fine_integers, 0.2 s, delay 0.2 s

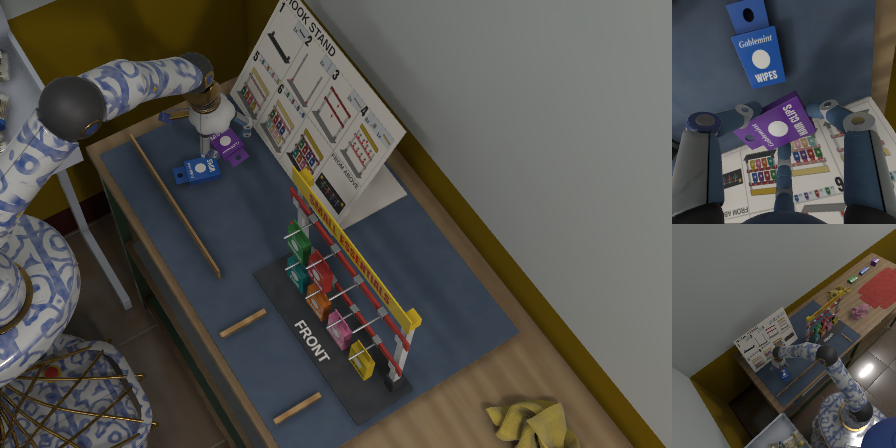R 604 107 99, 19 0 -98, 82 55 16, 57, tips 0 -37 146, 31 18 146, -32 19 146. Base. Camera 151 -872 1674, 30 38 -87, 84 -54 5
60409,10729,9896,14023,26206,1396,5717,0,-3700,14641,3130,1780,14634,-3158,1876,14627,0,0,0

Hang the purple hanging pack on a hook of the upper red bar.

55538,360,12813,9069,25466,2333,4238,0,-3316,14555,2766,1592,14482,-2636,1437,14509,3,-5,0
